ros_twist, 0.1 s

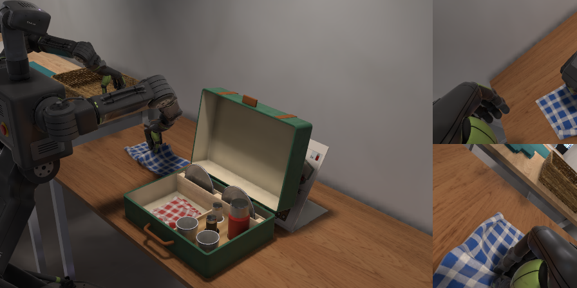R 516 25 41, -1 0 -100, -4 100 0, 0, tips 16 34 124, 21 48 125, 3 47 125, -12 47 122, -28 49 109. L 455 187 244, 1 1 -100, -100 -1 -1, 50, tips 15 -14 124, 21 -79 125, 4 -80 125, -13 -80 122, -28 -82 109. Base. Camera -541 -1508 1021, 60 65 -46, 74 -67 1

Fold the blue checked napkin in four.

right_twist: {linear: {x: 0.003, y: -0.006, z: 0.074}, angular: {x: 0.00, y: 0.00, z: 0.00}}
right_gripper: {position: 0.000}
right_thumb: {thumb_x: 0.000, thumb_y: 0.000, thumb_z: 0.000}
right_index: {index_x: 0.000, index_y: 0.000, index_z: 0.000}
right_middle: {middle_x: 0.000, middle_y: 0.000, middle_z: 0.000}
right_ring: {ring_x: 0.000, ring_y: 0.000, ring_z: 0.000}
right_little: {little_x: 0.000, little_y: 0.000, little_z: 0.000}
left_twist: {linear: {x: 0.000, y: 0.000, z: 0.000}, angular: {x: 0.00, y: 0.00, z: 0.00}}
left_gripper: {position: 0.050}
left_thumb: {thumb_x: 0.000, thumb_y: 0.000, thumb_z: 0.000}
left_index: {index_x: 0.000, index_y: 0.000, index_z: 0.000}
left_middle: {middle_x: 0.000, middle_y: 0.000, middle_z: 0.000}
left_ring: {ring_x: 0.000, ring_y: 0.000, ring_z: 0.000}
left_little: {little_x: 0.000, little_y: 0.000, little_z: 0.000}
cmd_vel: {linear: {x: 0.000, y: 0.000}, angular: {z: 0.00}}
